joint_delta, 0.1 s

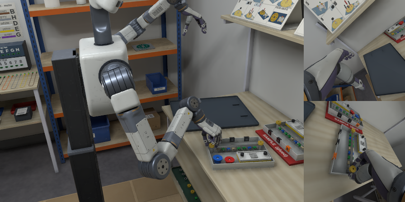R joints 13 16 -37 116 -15 -105 66, 467 -149 50, -1 -1 -100, 83 -56 -1, 16, tips 16 25 124, 16 67 125, 6 45 69, -10 42 62, -21 40 56. L joints 96 57 -58 103 75 -98 40, 551 297 464, 0 0 -100, -100 0 0, 96, tips 15 12 123, 21 -106 124, 4 -106 125, -13 -107 122, -28 -104 102. Torso joints 765. Base. Camera -9 -1138 814, 19 88 -44, 97 -23 -6

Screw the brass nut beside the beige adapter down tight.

R500500500500500500500494t485506500i514494500m500500499r500500500l500500500 B500500500
